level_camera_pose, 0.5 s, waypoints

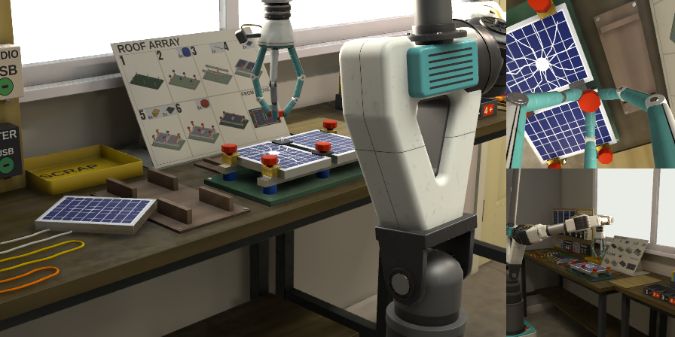R 48 411 1794, 0 100 0, 13 0 99, 24, tips 0 -19 198, 14 9 199, -16 9 198. Base. Camera 525, 0 29 96, 100 0 0
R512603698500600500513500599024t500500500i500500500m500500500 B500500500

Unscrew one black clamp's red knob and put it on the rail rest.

R499604717500600500597500524009t500522492i469480485m529482486
